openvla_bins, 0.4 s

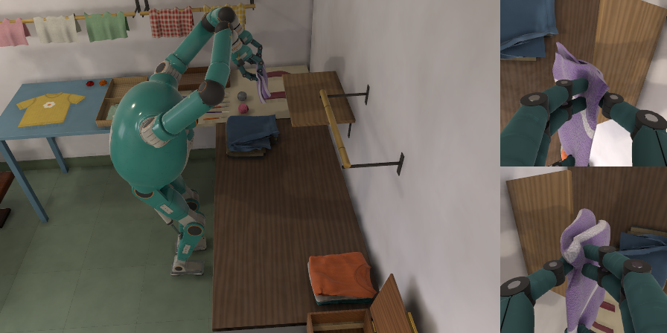R 26 -383 1746, 54 62 57, -84 46 30, 6, tips 0 -18 144, 12 6 147, -12 4 146. L 25 -473 1843, 52 63 57, 85 -44 -29, 3, tips 0 18 146, 12 -2 147, -12 -2 146. Base. Camera 2170, -5 -74 -67

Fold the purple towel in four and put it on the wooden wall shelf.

128 128 128 128 128 128 0 128 128 128 128 128 128 128 128 128 128 128 128 128 128 128 0 128 128 128 128 128 128 128 128 128 105 93 128
